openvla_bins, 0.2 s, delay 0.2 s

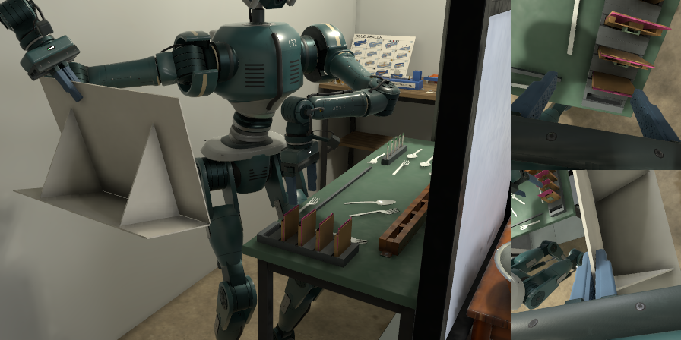R -383 -165 1129, 58 80 16, -53 53 -66, 3. L 117 57 1286, 9 95 30, -55 30 -78, 90. Base. Camera 623, -1 -94 -34

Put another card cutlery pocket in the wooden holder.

128 128 128 128 128 128 0 124 131 127 128 128 128 208 128 128 128
